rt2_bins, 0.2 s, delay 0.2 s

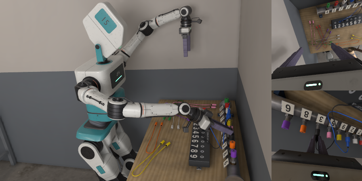R 777 -209 970, 80 26 -54, -31 95 0, 12. L 516 323 1216, 0 0 -100, 0 -100 0, 128. Base. Camera 746 -1303 1659, -33 86 -39, 94 31 -11

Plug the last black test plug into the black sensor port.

0 130 129 129 123 142 128 255 128 128 128 128 128 128 0 128 128 128
